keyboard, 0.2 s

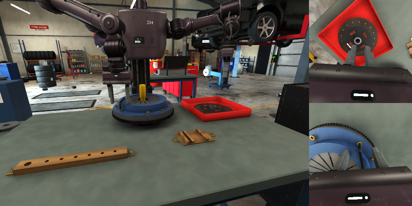R -147 173 601, 1 100 0, -100 1 7, 56. L 346 87 740, 0 100 0, -45 0 -89, 20. Base. Camera 1135, 0 29 96, 100 1 0

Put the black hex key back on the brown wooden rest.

R> d1 x40 L> d1
